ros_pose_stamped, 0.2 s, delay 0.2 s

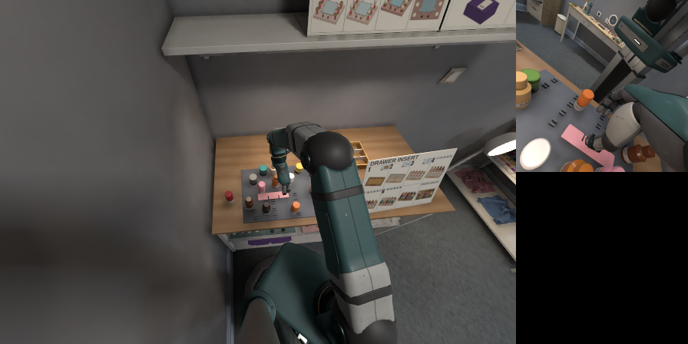R 372 329 133, 8 -7 -99, -76 -66 -1, 48, tips 15 16 124, 24 77 125, 6 79 125. Base. Head 35 58. Camera -4 213 850, 43 30 -85, 58 -82 0
pose: {position: {x: 0.3722, y: 0.3290, z: 0.1335}, orientation: {x: 0.908, y: -0.415, z: 0.051, w: 0.017}}
gripper: {position: 0.0478}
thumb: {thumb_x: 0.0152, thumb_y: 0.0156, thumb_z: 0.1242}
index: {index_x: 0.0239, index_y: 0.0775, index_z: 0.1250}
middle: {middle_x: 0.0065, middle_y: 0.0794, middle_z: 0.1249}
base: {forward: 0.0000, left: 0.0000, turn_left: 0.000}
head: {pan: 0.615, tilt: 1.014}

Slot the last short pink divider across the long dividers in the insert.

pose: {position: {x: 0.3777, y: 0.3236, z: 0.1329}, orientation: {x: 0.907, y: -0.417, z: 0.048, w: 0.014}}
gripper: {position: 0.0484}
thumb: {thumb_x: 0.0153, thumb_y: 0.0148, thumb_z: 0.1248}
index: {index_x: 0.0238, index_y: 0.0778, index_z: 0.1256}
middle: {middle_x: 0.0065, middle_y: 0.0786, middle_z: 0.1254}
